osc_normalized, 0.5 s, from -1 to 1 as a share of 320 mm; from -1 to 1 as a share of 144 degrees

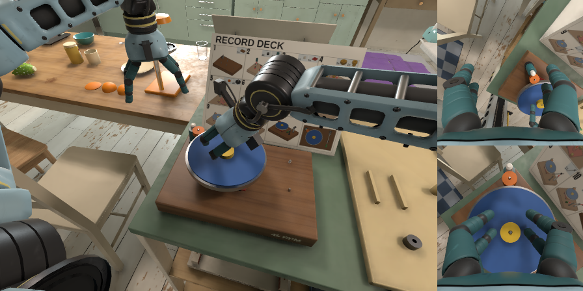R 439 187 142, 21 46 -86, 91 -42 0, 49, tips 18 -33 131, 19 33 131, -19 32 131, -19 -32 131. L 469 381 211, 0 0 -100, 71 -71 0, 112, tips 19 66 131, 19 -66 131, -19 -66 131, -19 66 131. Base. Camera 126 39 489, 62 31 -72, 45 -89 0

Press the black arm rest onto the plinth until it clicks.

[0.065, -0.150, 0.053, 0.007, -0.007, -0.043, 0.11, 0.000, 0.000, 0.000, 0.000, 0.000, 0.000, 0.000, 0.000, 0.000, 0.000, 0.000, 0.000, 0.000, 0.000, 0.000, 0.000, 0.000, 0.000, -1.00, 0.000, 0.000, 0.000, 0.000, 0.000, 0.000, 0.000, 0.000, 0.000, 0.000, 0.000, 0.000, 0.000, 0.000, 0.000]
